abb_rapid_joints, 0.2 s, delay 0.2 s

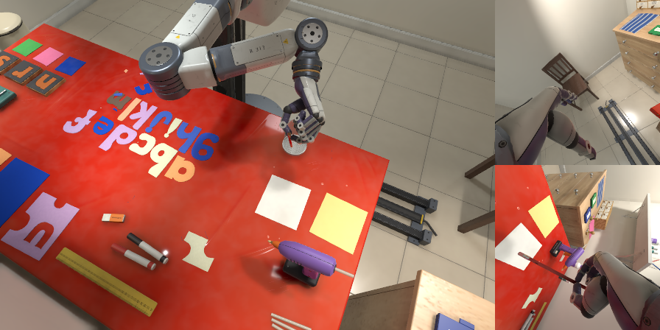R joints -15 84 22 132 33 -108 19, 379 -539 248, -29 -75 -60, 96 -26 -14, 0, tips 18 36 106, 19 53 108, 7 44 64, -10 42 57, -21 41 52. L joints 113 2 -72 60 69 -98 55, 623 -50 464, 0 0 -100, -100 0 0, 96, tips 15 12 123, 21 -106 124, 4 -106 125, -13 -107 122, -28 -104 102. Torso joints 626. Base. Camera 463 -912 767, -23 45 -87, 89 47 1
T_ROB_R: MoveAbsJ [-15.3,83.7,21.7,132.1,32.8,-107.7,18.7], vmax, fine, tool0;
T_ROB_R: g_MoveTo 0.0;
T_ROB_R: Set_thumb [17.5,36.5,105.8];
T_ROB_R: Set_index [19.4,52.8,107.8];
T_ROB_R: Set_middle [6.7,44.5,64.3];
T_ROB_R: Set_ring [-10.2,42.5,57.2];
T_ROB_R: Set_little [-21.4,41.4,52.4];
T_ROB_L: MoveAbsJ [112.5,1.6,-72.0,60.4,68.6,-97.6,55.1], vmax, fine, tool0;
T_ROB_L: g_MoveTo 96.0;
T_ROB_L: Set_thumb [15.1,12.0,123.1];
T_ROB_L: Set_index [21.1,-105.7,124.2];
T_ROB_L: Set_middle [4.0,-106.2,125.3];
T_ROB_L: Set_ring [-12.5,-106.9,121.5];
T_ROB_L: Set_little [-28.1,-104.4,102.2];
Set_torso [625.8];
Set_base [0.0,0.0,0.0];

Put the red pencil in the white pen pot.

T_ROB_R: MoveAbsJ [-34.7,116.8,27.1,137.2,50.6,-100.6,41.7], vmax, fine, tool0;
T_ROB_R: Set_thumb [18.3,39.3,104.2];
T_ROB_R: Set_index [20.0,49.4,105.5];
T_ROB_R: Set_middle [6.7,44.6,64.4];
T_ROB_R: Set_ring [-10.5,42.8,57.0];
T_ROB_R: Set_little [-20.9,41.3,52.3];
T_ROB_L: MoveAbsJ [112.5,1.5,-72.0,60.3,68.6,-97.6,55.1], vmax, fine, tool0;
